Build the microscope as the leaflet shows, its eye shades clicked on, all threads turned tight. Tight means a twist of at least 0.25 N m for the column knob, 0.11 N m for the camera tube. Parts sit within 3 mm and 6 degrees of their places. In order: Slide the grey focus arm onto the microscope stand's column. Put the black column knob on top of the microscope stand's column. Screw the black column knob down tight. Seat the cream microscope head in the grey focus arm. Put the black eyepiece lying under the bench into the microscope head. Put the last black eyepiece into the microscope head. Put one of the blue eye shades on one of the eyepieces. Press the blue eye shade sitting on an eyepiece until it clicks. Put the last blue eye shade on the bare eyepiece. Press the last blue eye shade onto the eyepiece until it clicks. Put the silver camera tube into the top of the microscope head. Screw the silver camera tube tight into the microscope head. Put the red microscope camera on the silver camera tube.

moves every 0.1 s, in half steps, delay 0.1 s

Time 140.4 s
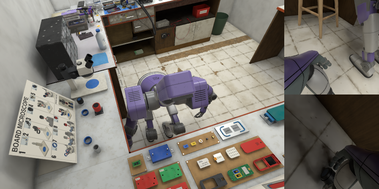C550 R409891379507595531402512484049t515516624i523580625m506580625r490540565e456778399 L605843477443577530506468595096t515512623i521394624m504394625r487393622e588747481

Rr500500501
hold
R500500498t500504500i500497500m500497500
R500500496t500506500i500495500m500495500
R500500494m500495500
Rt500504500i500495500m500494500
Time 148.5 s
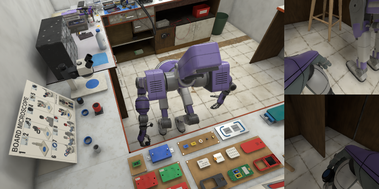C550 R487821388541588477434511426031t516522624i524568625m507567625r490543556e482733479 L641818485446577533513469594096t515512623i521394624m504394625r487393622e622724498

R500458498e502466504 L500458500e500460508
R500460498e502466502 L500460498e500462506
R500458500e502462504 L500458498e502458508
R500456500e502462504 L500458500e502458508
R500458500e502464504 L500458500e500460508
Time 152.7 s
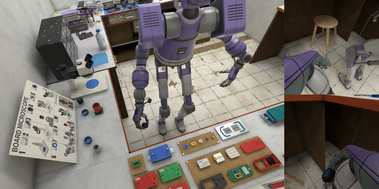C550 R487747389541588477434512426031t516522624i524568625m507567625r490543556e489668484 L641743485446577534513468594096t515512623i521394624m504394625r487393622e622652510

R502458494498500500500e514470498 L500464494e502466504
R500448494e512462502 L500452494498500500500e502458508
R500444496498500500500e512462504 L500448496e500454512
R500450496e510462502 L500452496e502458508
R500454498e508462500 L502456498e502460508
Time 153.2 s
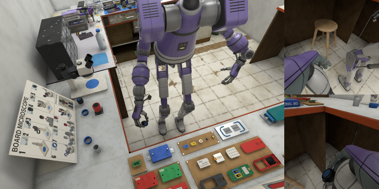C550 R487734387541588476434511426031t516522624i524568625m507567625r490543556e492658485 L641732484446577533513469594096t515512623i521394624m504394625r487393622e622641513

R500458500e508464500 L500460500e502462508
R500462502e508464502 L500460502e502462508
R500466504e510464500 L500462504e502462510
R500476508502500500500e510466500 L500470506e504466506
R500492510504500500500e508480500 L500484510504500500500e504478504
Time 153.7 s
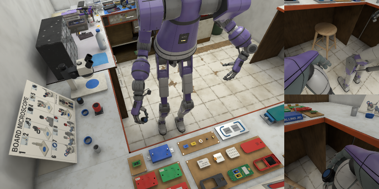C550 R487723387541588476434511426031t516522624i524568625m507567625r490543556e494649485 L641721484446577533513469594096t515512623i521394624m504394625r487393622e623631515

R498502508 L500496508
hold
hold
hold
R510478494494496498500e482492512 L496482478494502498500
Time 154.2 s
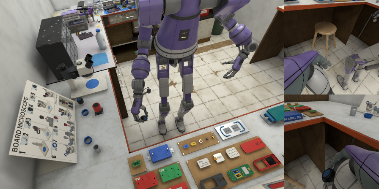C550 R487724389541588477434512426031t516522624i524568625m507567625r490543556e494648485 L641720485446577534513468594096t515512623i521394624m504394625r487393622e623630515

R520456492486490494500e458484523 L493464454488504496500
R530438491478486492500e433474529 L489448434484506494500
R536430489476484489500 L488440422482506492500
R540424487474482487500 L488436416480506492500
R538424487472482487500 L488436416480508492500
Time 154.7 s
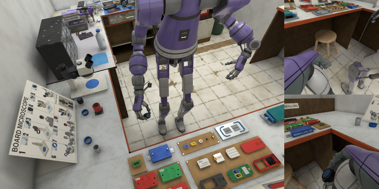C550 R494710386550581469443504418031t516522624i524568625m507567625r490543556e481642491 L639708470452583527516478596096t515512623i521394624m504394625r487393622e620628519

R538422487472480487500 L488434414478508492500
R538426487474482487500 L488436418480506492500
R538424487472482487500 L488436416480506492500
R538424487472482487500 L490438416480508492500
R538424487472480487500 L488436414478508492500
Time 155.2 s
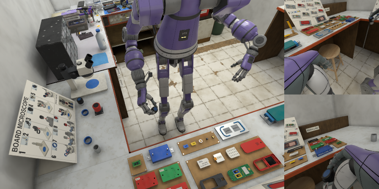C550 R505689383564566460457487411031t516522624i524568625m507567625r490543556e467636491 L637691447461591514522494597096t515512623i521394624m504394625r487393622e621628518

R538424485474482487500 L488436414478506492500
R536426485474482487500 L488438416480506492500
R538424485472482487500 L488436416480508492500
R538426485474482487500 L488438418480508492500e521522460
R538424485474482487500 L488436418478508492500
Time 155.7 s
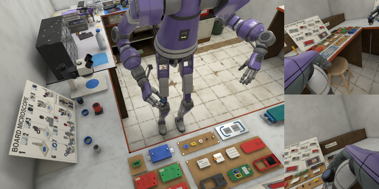C550 R516668379577548458470469410031t516522624i524568625m507567625r490543556e454632483 L634674423470595499529510595096t515512623i521394624m504394625r487393622e626633510

R538424485472482487500 L488436416478508492500
R540426487472482487500 L488438416480506490500
R540426485474482487500 L490438418480506492500
R538424485474480487500 L488436416478508492500
R538426485472482489500 L488438416480508492500
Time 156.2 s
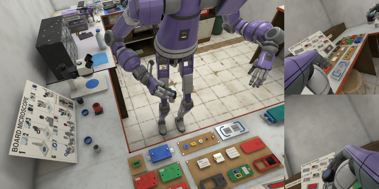C550 R527647375589528463480451415031t516522624i524568625m507567625r490543556e447631469 L631657400478596483537524590096t515512623i521394624m504394625r487393622e636637495

R538426485472482489500 L488438418480506490500
R532438487478484490500 L491448432482506492500e523508436
R524452491484488492500 L493460448486504494500
R512474494490494496500 L495478472492502498500
hold
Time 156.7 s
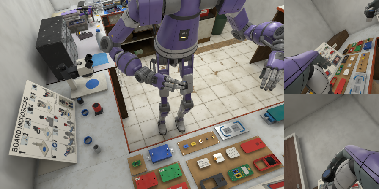C550 R536630372595514471486436424031t516522624i524568625m507567625r490543556e445632457 L629644381484594470544534583096t515512623i521394624m504394625r487393622e643638480

L500500500
hold
hold
B500499496
B501498490
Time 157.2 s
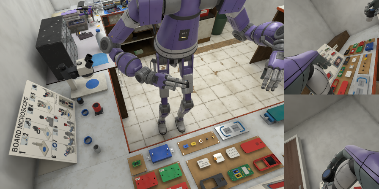C550 R535630372595513471486435425031t516522624i524568625m507567625r490543556e445632457 L629644380484594470544534583096t515512623i521394624m504394625r487393622e643638479

B501497482
B501496474
B502494466
B502493460
B502492454
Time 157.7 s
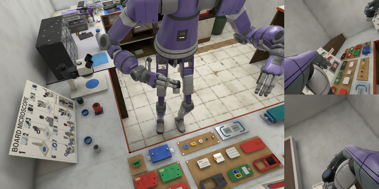C550 R523630373591513461478435427031t516522624i524568625m507567625r490543556e442632467 L617644371480594472553534578096t515512623i521394624m504394625r487393622e641638468

B502491447
B503490441
B503490437
B503489432
B503488427
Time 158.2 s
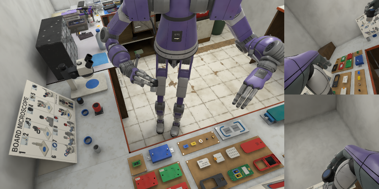C550 R498630379580513442463435434031t516522624i524568625m507567625r490543556e440632489 L588644356475594477569534564096t515512623i521394624m504394625r487393622e634638445

B504487423
B504486421
B503486419
B503486418
B503486418
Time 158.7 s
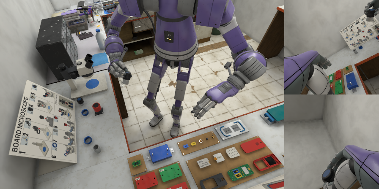C550 R467630395559513421444435448031t516522624i524568625m507567625r490543556e444632518 L546644347469594486585534540096t515512623i521394624m504394625r487393622e617638418

B504486417
B504487418
Rt501524494i498490498 B504486417
B503486419
B503487422
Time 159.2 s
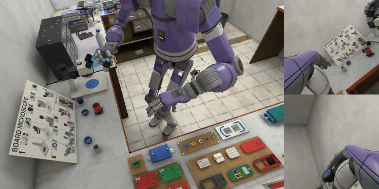C550 R442630421532513406431435467031t516522624i524568626m507567625r490543556e458632545 L503644351466594496593534512096t515512623i521394624m504394625r487393622e591638397

B503488425
B503488428
B503489434
B503489438
B503490444
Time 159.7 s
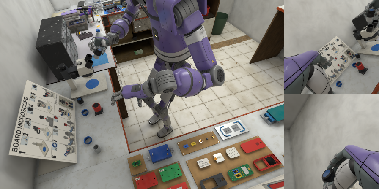C550 R428630448507513401425435486031t516522624i523568626m507567625r490543556e475632563 L469644364466594505593534488096t515512623i521394624m504394625r487393622e566638386

B502492449
B502493457
B502494464
B502495470
B501496478
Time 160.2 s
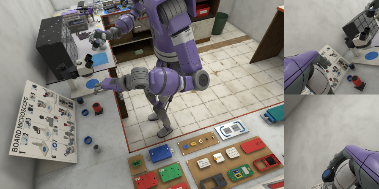C550 R423630466491513401424435498031t516522624i523568626m507567625r490543556e488632572 L450644376467594510590534473096t515512623i521394624m504394625r487393622e550638383

B501498486
B500499493
hold
hold
hold
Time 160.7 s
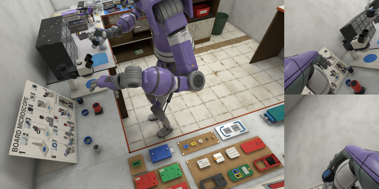C550 R422630469489513402424435500031t516522624i523568626m507567625r490543556e490632573 L447644379467594511589534471096t515512623i521394624m504394625r487393622e547638383

hold
R492512498498502500500
R482524496494504500500
R472534495492506498500
R468540495492506498500
R472538495492506498500
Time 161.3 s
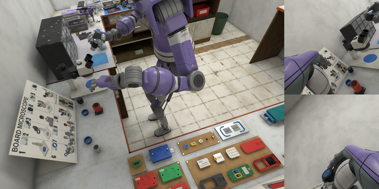C550 R418636468486509401423436506031t516522624i523568626m507567625r490543556e488636568 L447644379467594511589534471096t515512623i521394624m504394625r487393622e547638383

R480530496494506498500
R490516498
hold
R500500500500500500500
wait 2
R496504500
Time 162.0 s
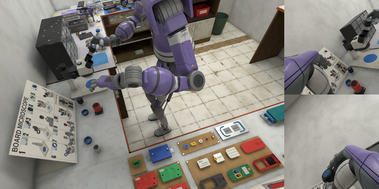C550 R414641467483505402423437510031t516522624i523568626m507567625r490543556e488639565 L447644379467594511589534471096t515512623i521394624m504394625r487393622e547638383

R494508498498500500500
R490510498
R488514498
R484520496
R482524494
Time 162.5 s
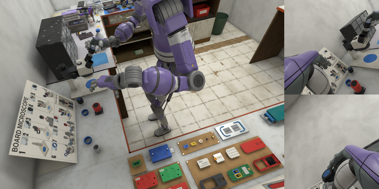C550 R412643467483504402423437511031t516522624i523568626m507567625r490543556e485640562 L447644379467594511589534471096t515512623i521394624m504394625r487393622e547638383

R482522494
R486518496
R492510498
hold
hold
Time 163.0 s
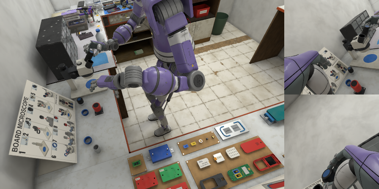C550 R409647465483504402423437511031t516522624i523568626m507567625r490543556e482641560 L447644379467594511589534471096t515512623i521394624m504394625r487393622e547638383

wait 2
Li501500500r500508501
Li502500500m501500500r500538496
Rt500524493 Lm502500500r502563471
Li502500500m502500500r502554450
Lr503529453
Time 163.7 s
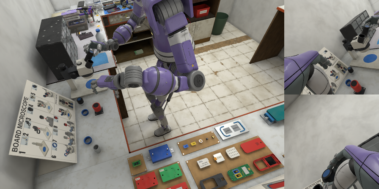C550 R408647465483504402423437511031t516522624i523568626m507567625r490543556e482641560 L447644379467594511589534471096t515512623i523394624m505394625r488446607e547638383

Lr501505472
hold
Lr500499495
R498502500500500498500t500512498i500495499m499493498 L492504504498500500500t500495501i500509501m500506500r500500498
Rt500500501i500499500m500499500 L476514509496502500500t500489501i500514501m500511500
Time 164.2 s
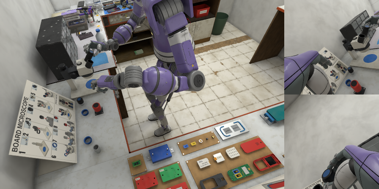C550 R408647465483504402423437511031t516522624i523568626m507567625r490543556e482641560 L447644379467594511589534471096t515512623i524395624m506394625r490460567e547638383

Rt500499500i500501500m500501500 L460524517494502500500t500489501i500514500m500512500
R500500500t500499500i499502500m500502500 L448532523492502498500t500487500i500511500m500512500
Rt500499499i500503500m500503500 L441534527490502498500t500489500i500505500m500511500
Rt500498500i500503500m500503500 L439534529490502500500t500494500i500504500m500505500
R508490504t499493500i500509500m500509500r500499504 L439536529490502500500i500501500m501500500
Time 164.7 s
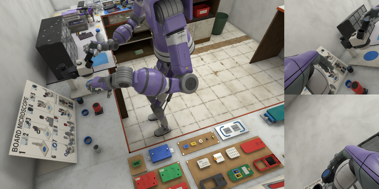C550 R408648465483504402423438511037t516519624i524570626m507570625r490543556e482641560 L435651384469595505589531467067t515494624i524413625m506412625r490460566e536641382

R522472508t499493500i500510500m500510500r500498506 L441536529490502500500t500493500i500504500m500502500r500500499
R524466515506500502500t499496500r500498508 L441536529490502500500t500498500i500501500r501500500e446518521
R516474522516498504500i500503500 L441536527490504500500t500494500i500504500m500504500r500500499e445516525
R503484526526496505500m499501500r500499504 L441536527490504500500t500502500i500499500m500501500r500500501
R491496526532496505500 L441534529490502500500
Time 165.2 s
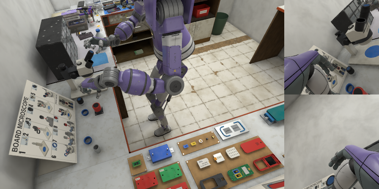C550 R413642469483512402424435505053t515513625i524580626m507580625r490540564e485635569 L418661391470595497588527462058t515489624i524417625m506415625r490460565e521645387

R485504524536496507500r500500502 L441536529492502498500
R483508524538496507500 L439536527490502498500
R481508524538496507500 L439536527490502500500
R479508526538496507500 L439536529490502500500
R480508524536496507500 L441534527490502500500
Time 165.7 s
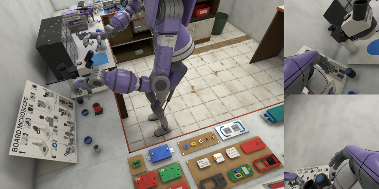C550 R408644476485543411428434480053t515513625i524580626m506581625r490540566e478622579 L402671398471595489588522458062t515491624i524415625m506415625r490460566e506646394

R481510524536496507500 L443534527490502500500
R481510524536496507500 L447532525492502500500
R482510522536494507500 L458526521494502500500
R482510522538494507500 L472518513496502500500
R481510524538496507500
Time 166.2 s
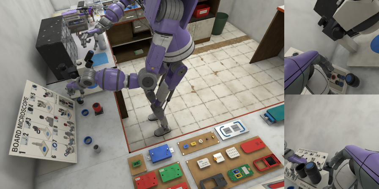C550 R403648483485570430434440455053t515513625i524580626m506581625r490540566e467606584 L388679404472594482587517454062t515492624i524415625m506415625r490460567e495645400

R484512522536496507500 L498500500
R484512522536496507500
R481510524538496507500 L500500500
R481510524538496507500e472458497
R486510520534496507500
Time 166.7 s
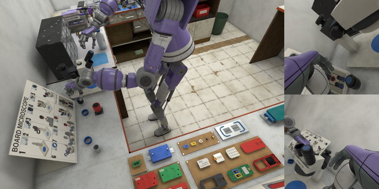C550 R398652490481588457440455434053t515513625i524580626m506581625r490540566e458592585 L388680404472594482587517454062t515492624i524415625m506415625r490460567e494645400

R490512516528496505500
R492506510520498502500
hold
hold
hold
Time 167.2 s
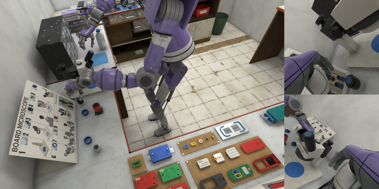C550 R396654494479594474442467426053t515513625i524580626m506581625r490540566e456591584 L388680404472594482587517454062t515492624i524415625m506415625r490460567e494645400

L500518512498500500500t500497500i500503500m500503500
L497538526t500495500i500505500m500505500e502504512
L499556530t500495500i500505500m500505500e502504508
L500562522t500495500i500505500m500505500e500502508
L500558512t500496500i500505500m500505500
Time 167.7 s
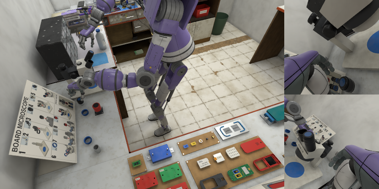C550 R396654494479594474442466426053t515513625i524580626m506581625r490540566e456591584 L387689409472594481587517454053t515487624i524420625m506419625r490460567e494646402

L500542504t500496500i500505500m500505500e498498500
L500524500t500496500i500505500m500505500e498498494
Lt500496500i500505500m500505500
Lt500496500i500505500m500505500
Lt500496500i500505500m500505500
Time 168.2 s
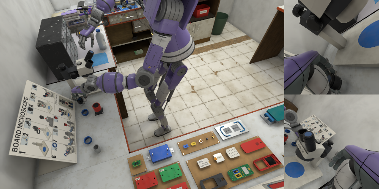C550 R396654494479594474442466426053t515513625i524580626m506581625r490540566e456591584 L387697410472594481587517454039t515481624i524428625m506427625r490460567e494645402

Lt500496500i500505500m500505500
Lt500496500i500505500m500502500
Lt500499500i500501500
Lt500491498i499503499m500504498r500500499
Lt501483496i499507498m500508497r500500497
